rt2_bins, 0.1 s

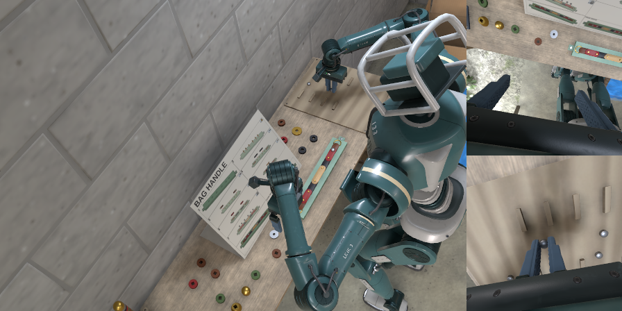R 441 -312 52, 1 1 -100, 100 0 1, 14. L 250 344 293, 0 0 -100, 0 -100 0, 110. Base. Camera -143 828 1493, 44 -39 -81, -83 -53 -19

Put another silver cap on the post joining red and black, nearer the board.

0 120 144 129 128 128 128 255 128 128 128 128 128 128 0 128 128 128
